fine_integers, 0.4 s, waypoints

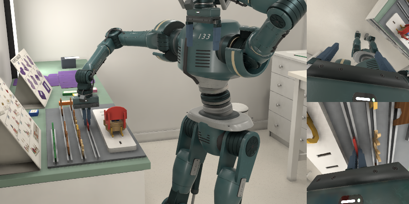R 362 -419 37, -1 1 -100, 91 -41 -1, 5. L 237 166 431, 0 0 -100, 0 -100 0, 110. Base. Camera 1205 1122 620, -60 -75 -27, -78 62 -1
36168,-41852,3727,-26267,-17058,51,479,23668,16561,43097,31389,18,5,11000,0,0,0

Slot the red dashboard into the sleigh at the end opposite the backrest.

35184,-39647,9969,-28394,-13238,8,0,23662,16566,43095,31389,18,4,11000,-9,-8,0
